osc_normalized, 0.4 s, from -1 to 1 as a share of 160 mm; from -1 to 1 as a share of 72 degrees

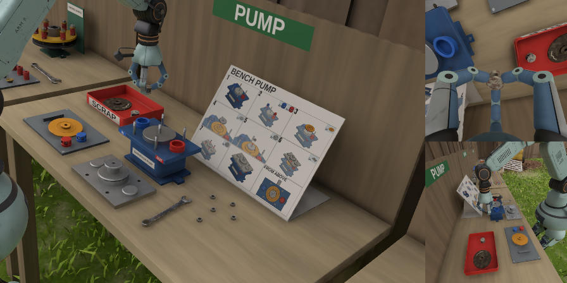R 524 86 162, 1 -1 -100, 73 68 0, 24, tips 0 -21 132, 16 9 131, -18 10 132. Base. Camera -324 -1022 758, 64 60 -48, 73 -68 12

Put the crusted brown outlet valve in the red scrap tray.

[0.168, 0.556, -0.100, 0.004, -0.001, -0.073, 0.87, 0.000, 0.006, -0.006, -0.007, -0.006, -0.006, 0.011, -0.007, -0.011, 0.000, 0.000, 0.000]
